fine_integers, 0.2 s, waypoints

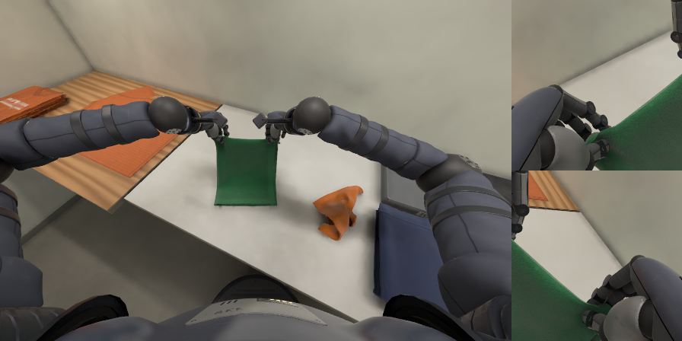R 552 -48 190, 13 15 -98, 96 21 16, 0, tips 18 43 123, 19 60 127, 2 55 127, -12 49 122, -28 50 110. L 556 113 189, 13 -16 -98, -96 21 -16, 0, tips 17 -44 123, 27 -59 126, 3 -57 125, -13 -50 122, -27 -52 109. Base. Head 0 52. Camera 126 0 567, 62 0 -78, 0 -100 0
55250,-4756,19021,19440,24383,3175,0,1824,4277,12334,1919,5998,12669,233,5511,12657,-1241,4871,12158,-2794,5003,10951,55583,11295,18925,-19449,24399,-3197,0,1733,-4373,12279,2750,-5883,12621,295,-5719,12534,-1272,-5036,12176,-2733,-5231,10947,0,0,0,0,9007

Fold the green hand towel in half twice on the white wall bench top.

57543,-4863,15764,19470,24316,3180,0,2002,7461,10537,1970,3494,11597,436,4304,12026,-1204,4894,12137,-2788,5000,10952,57905,11402,15672,-19452,24359,-3189,0,1982,-7179,10655,1993,-3692,11650,414,-4772,12013,-1251,-5080,12195,-2718,-5326,10949,-2,0,5,-139,8998
